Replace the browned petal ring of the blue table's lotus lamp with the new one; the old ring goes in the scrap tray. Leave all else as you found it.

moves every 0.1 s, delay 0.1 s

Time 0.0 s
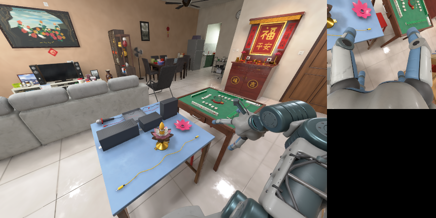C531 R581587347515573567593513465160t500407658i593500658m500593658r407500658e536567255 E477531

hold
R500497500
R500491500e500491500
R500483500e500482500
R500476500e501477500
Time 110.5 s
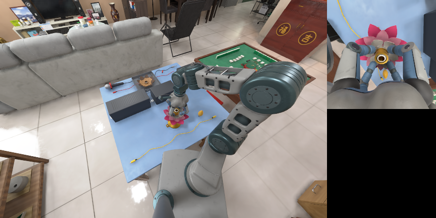C556 R517644342500600500550500587050t500465657i534500657m500535658r465500658e560546294 E508556

R500500500500443500500
R500500500500444500500
R500500500500444500500
R500500500500443500500
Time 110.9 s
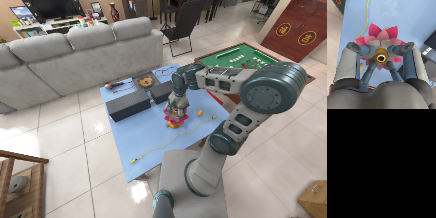C556 R517644342500600500469500595050t500465657i534500657m500535658r465500658e560546294 E508556

R500500500500443500500
R500500500500444500500
R500500500500444500500
R500500500500443500500
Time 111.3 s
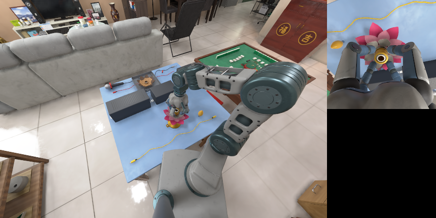C556 R517644342500600500409500541050t500465657i534500657m500535658r465500658e561547294 E508556

R500500500500443500500
R500500500500444499500
R500500500500444499500
R500500500500443500500
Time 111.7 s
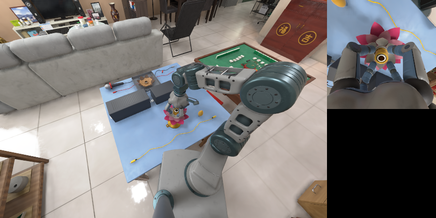C556 R517644342500600500408500460050t500465657i534500657m500535658r465500658e561547295 E508556

R500500500500443500500
R500500500500444500500
R500500500500444500500
R500500500500443500500
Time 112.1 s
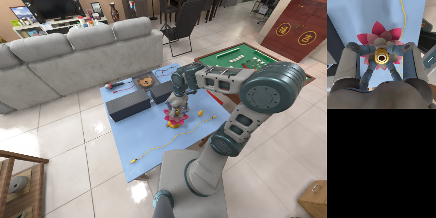C556 R517644342500600500468500405050t500465657i534500657m500535658r465500658e561547295 E508556

R500500500500450500500
R500500500500471500500
hold
hold
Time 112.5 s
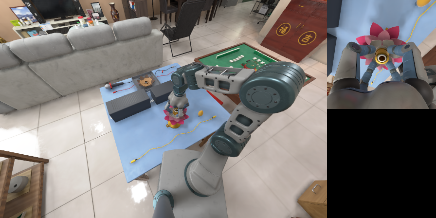C556 R517644342501600500525499403050t500465657i534500657m500535658r465500658e561547295 E508556

R500499500500499501500t500502500i498500500m500497500r503500500
R500500500500497501500t500511500i489500500m500487500r512500500
Rt500511500r512500500
R500500500500503500500t500511500i489500500m500489500r511500500
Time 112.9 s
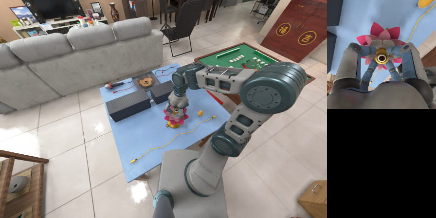C556 R517644342500600500527500404038t500472657i529500657m500528658r471500658e561547295 E508556

R500500500500523500500t500502499i496500498m500494497r504500498
R500500500500544500500t500507495i487500493m500486492r513500493
R500501500500554499500t500512492i479500488m500477487r521500488
R500500500500556499500t500513493i479500489
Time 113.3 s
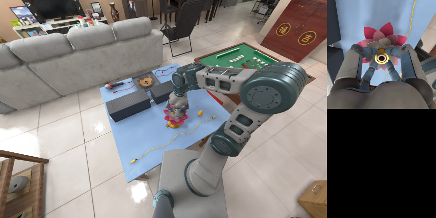C556 R517644342500600500485500401033t500474657i527500657m500526658r475500657e561547295 E508556

R500499500500557500500m500479489
R500499500500557500500t500512495r519500490
R500499499500557500500e503502500
R499499499500557500500
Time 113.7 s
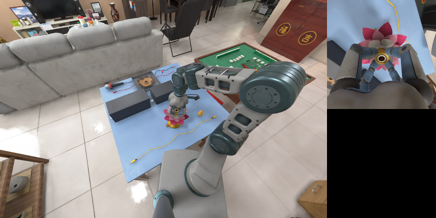C556 R517644342500600500417500445032t500474656i526500657m500525657r475500657e560546295 E508556

R500499499500556500500
R499499500500556500500
R499498499500557500500
R499498499500557500500
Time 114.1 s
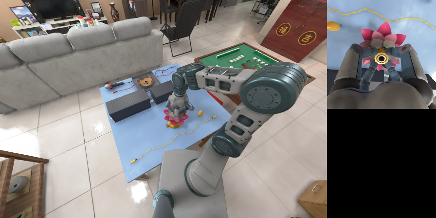C556 R517644342500600500403500525032t500474656i526500657m500525657r475500657e561547295 E508556

R499499500500556500500
R499499500500556500500
R499498500500557500500
R499498500500557500500
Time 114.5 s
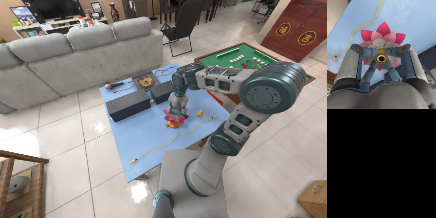C556 R517644342500600500453500588032t500474656i526500657m500525657r475500657e560547295 E508556

R499499500500556500500
R499499500500556501500
R499498500500557500500
R499498500500557500500
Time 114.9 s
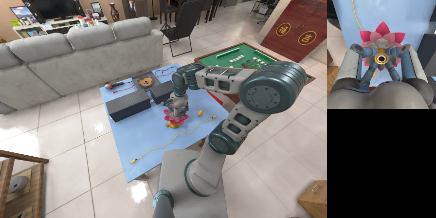C556 R517644342500600500534500594032t500474656i526500657m500525657r475500657e560546295 E508556

R499499500501557500500
R499498500501557500500e502500500
R499498500500556500500
R499498500500556501500
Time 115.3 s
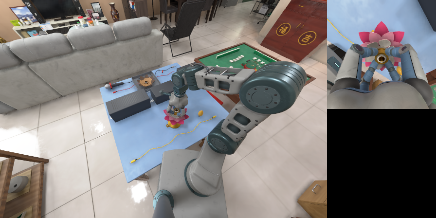C556 R517644342501600500593499538032t500475656i526500657m500526657r475500657e560546294 E508556

R499498501500557500500
R499498500500553500500
R499498500501534500500
hold
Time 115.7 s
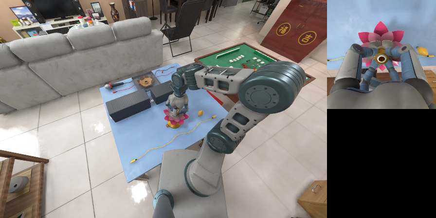C556 R517644342500600500593500462032t500475656i526500657m500526657r475500657e560546294 E508556

hold
hold
R500498500500501500500t500506498i489500496m500489496r510500496
R500498500500503500500t500499500i501500500m500499500r500500501
Rt500498500i502500500m500502500r498500500
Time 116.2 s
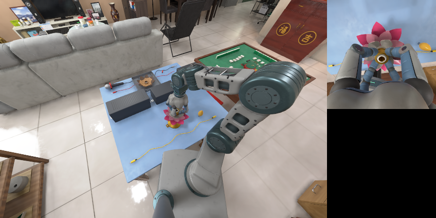C556 R517644342500600500590500457032t500474656i526500657m500526657r475500657e559546294 E508556

R500499500500497501500t500496500i504500500m500504500r496500500
R500500500500477500500t500493500i506500500m500507499r492500499
R500500500500456500500i506500500m500508499
R500500500500446500500t500496501m500505500r495500500
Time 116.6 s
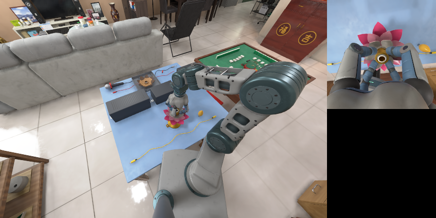C556 R517644342500600500595500468042t500470656i531500657m500530657r471500657e560546294 E508556

R500500500500444500500
R500500500500443500500
R500500500500443500500t500499500
R501500500500443500500
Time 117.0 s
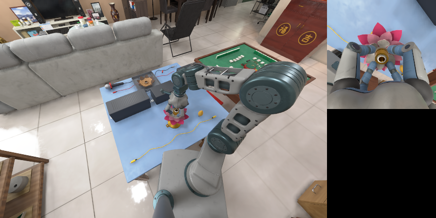C556 R517644342500600500588500547051t500466657i535500657m500535657r466500657e560546294 E508556

R501500500500443500500
R500500500500444499500
R500500500500444499500
R500500500500444500500
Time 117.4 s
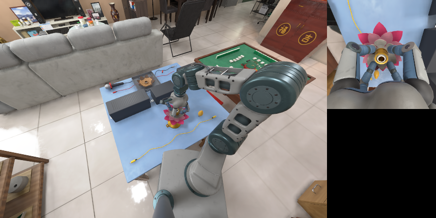C556 R517644342500600500525500597052t500465657i535500657m500536657r466500657e560546294 E508556

R500500500500443500500
R500500500500443500500
R500500500500443500500
R500500500500444500500
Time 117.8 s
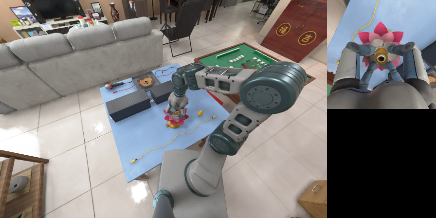C556 R517644342500600500445500583052t500465657i535500657m500536657r466500657e560546295 E508556

R500499500500444500500
R500499500500443500500
R500500500500443500500
R500500500500444500500
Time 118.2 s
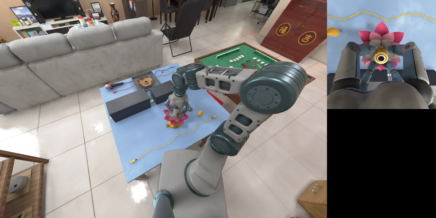C556 R517644342500600500401500515052t500465657i535500657m500536657r466500657e561547295 E508556

R499500500500444500500
R500500500501443500500
R500500500501443500500
R500500500500444500500
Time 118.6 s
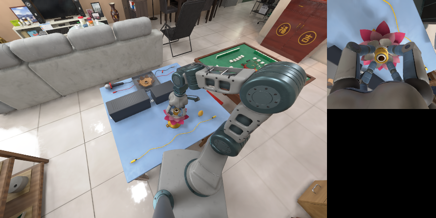C556 R517644342500600500423500437052t500465657i535500657m500536657r466500657e561547295 E508556

R500500500500444499500
R500500500500443500500
R500500499500447500500
R501500500500467500500
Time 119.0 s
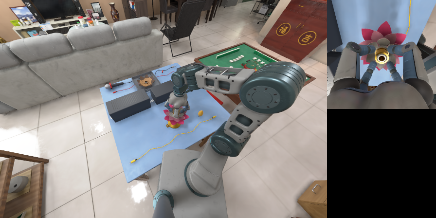C556 R517644342500600500495500400052t500465657i535500657m500535657r466500657e561547295 E508556

R500500500501488500500
hold
R500500500500500500500
hold
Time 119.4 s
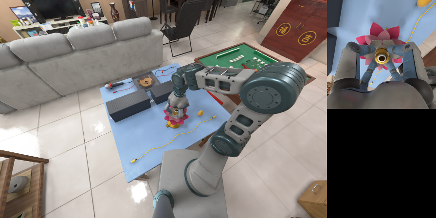C556 R517644342500600500525500403052t500465657i535500657m500535657r466500657e561547295 E508556

Rt500506500i495500500m500494500r505500500
R500499500500499500500t500512500i489500500m500488500r511500500
R500499500500497500500t500512500i489500500m500488500r511500500
R500500500t500507500i489500500m500489500r510500500
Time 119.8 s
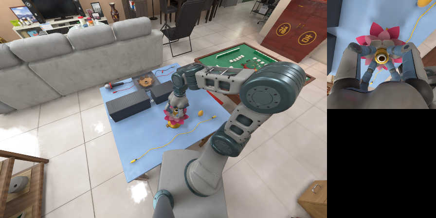C556 R517644342500600500525500403041t500470657i531500657m500531658r470500657e561547295 E508556

R500500500500503500500t500502498i495500497m500495497r503500498
R500501500500523500500t500507495i487500493m500487493r511500494
R500501500500544500500t500513492i479500488m500479488r519500489
R500500500500554500500
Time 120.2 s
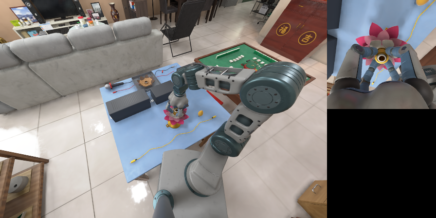C556 R517644342500600500514500401034t500473657i528500657m500527658r474500657e561547295 E508556

R500500500500556500500
R500499500500557500500t500512495m500481490
R500499499500557500500e503502500
R500499499500556500500
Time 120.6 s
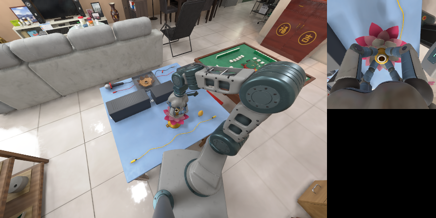C556 R517644342500600500438500422033t500474656i527500657m500526657r475500656e560547295 E508556

R500499499500556500500
R499499499500557500500
R499499499500557500500
R499499499500556500500
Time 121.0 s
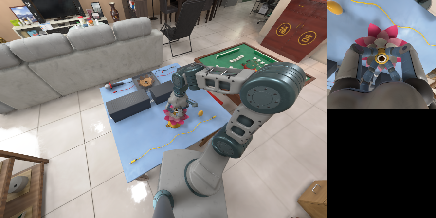C556 R517644342500600500400500494033t500474656i527500656m500526656r475500656e561547295 E508556

R499499499500556500500
R499499499500557500500
R499499500500557500500
R499499500500556500500
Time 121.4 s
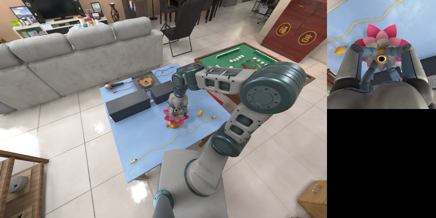C556 R517645342500600500428500570033t500474656i527500656m500526656r475500656e560547295 E508556

R499499500500556501500
R499499500500557501500
R498499500500557500500
R498499500500557500500
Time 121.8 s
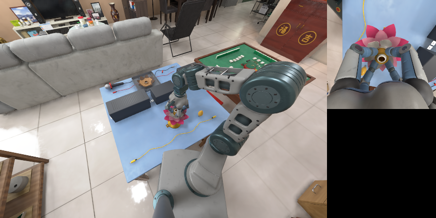C556 R517645342500600500503500600033t500474656i527500656m500526656r475500656e560547295 E508556

R499499500500556500500
R499499500501556500500
R499499501500557500500
R499499501500557500500e502501501
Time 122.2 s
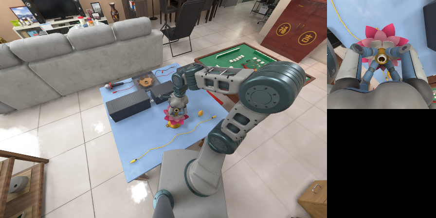C556 R517645342500600500576500565033t500474656i527500656m500526657r475500656e560546294 E508556

R499499501500557500500
R499499500501557500500
R499499501501553500500
R500499501500533500500
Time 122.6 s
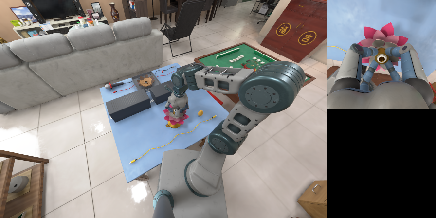C556 R517645342500600500599500486033t500474656i527500656m500526657r475500656e560546295 E508556

R500499500500512500500
hold
hold
Ri480499490m501480490r518499491
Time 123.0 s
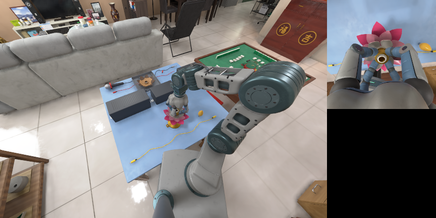C556 R517645342500600500591500458033t500474656i527500656m500526657r475500656e560546295 E508556

Ri480499490m501480490r518499491
R500498500t500511495i480499490m501480490r518499491
Ri480499490m501480490r518499491
Rt500509496i483499492m501484492r515499493
Rt500507498i487499494m501487494r511499495
Ri487498494m501487494r511498495
Ri486498494m501487494r512498495
R500498501500501500500t500504498i493499497m501493497r506499497
R500498501500503500500t500500499i499500500m500499500r501500500
R500498500500504500500t500498500i502500500m500502500r498500500
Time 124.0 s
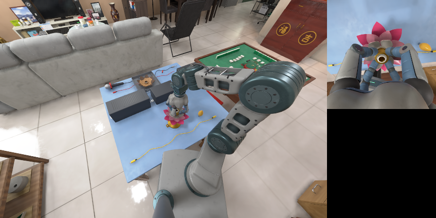C556 R517645342500600500590500457034t500474657i527500656m500527657r474500656e560546295 E508556

Rt500496500i504500500m500504500r496500500
R500499500500488500500t500494501i506500500m500506500r494500500
R500500500500465500500t500494500r494500500
R500501500500449500500t500496501r495500501
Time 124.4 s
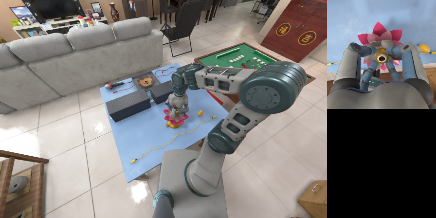C556 R517644342500600500595500467045t500469657i532500657m500532657r469500657e560546294 E508556

R500500500500444500500m500502500
R500500500500444500500
R500500500500444500500t500499500i501500500
R500500500500443500500
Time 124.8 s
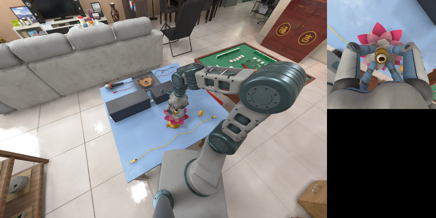C556 R517644342500600500589500546050t500466658i534500657m500535657r466500657e560546295 E508556

R500500500500443500500
R500500500500443500500
R500500500500443500500
R500500500500444500500
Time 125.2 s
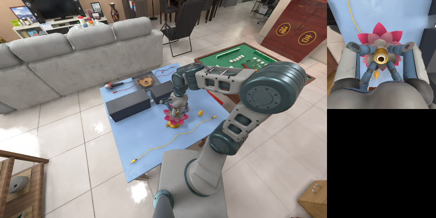C556 R517644342500600500524500597051t500465657i535500657m500535657r466500658e560546295 E508556

R500500500500444500500
R500500500500443500500
R500500499500443499500
R500500499500444499500
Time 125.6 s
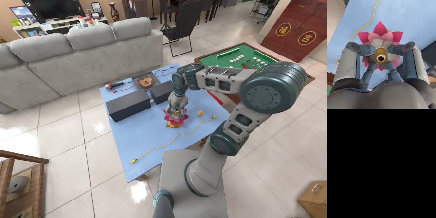C556 R517644342500600500444500583051t500465657i535500657m500535657r466500658e561547295 E508556

R500500500500444500500
R501500501500444500500
R500500500500443500500
R500500500500443500500
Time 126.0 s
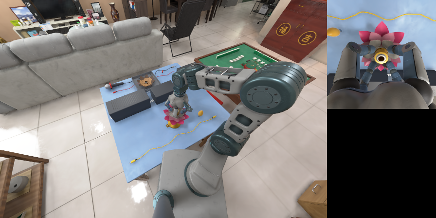C556 R517644342500600500401500515051t500465657i535500657m500535657r466500658e561547295 E508556

R500500500500444500500
R500499500500444500500
R500499500500443500500
R500500500500443500500
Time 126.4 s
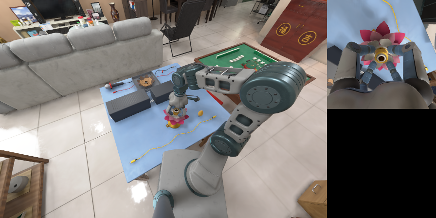C556 R517644342500600500422500437051t500465657i535500657m500535657r466500658e561547295 E508556

R500500500501443500500
R500500500501444500500
R500500500500444500500
R500500500500456500500
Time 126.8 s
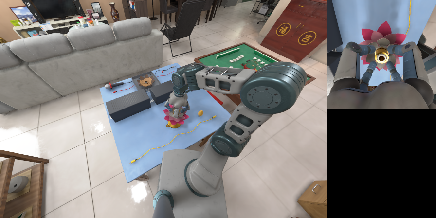C556 R517644342500600500495500400051t500465657i535500657m500535657r466500658e561547295 E508556

R500500500500478500500
hold
hold
hold
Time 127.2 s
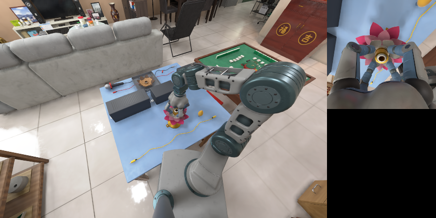C556 R517644342500600500525500403051t500465657i535500657m500535657r466500658e561547295 E508556

hold
hold
hold
R500501500
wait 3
R500500500500498500500t500512500i489500500m500489500r512500500
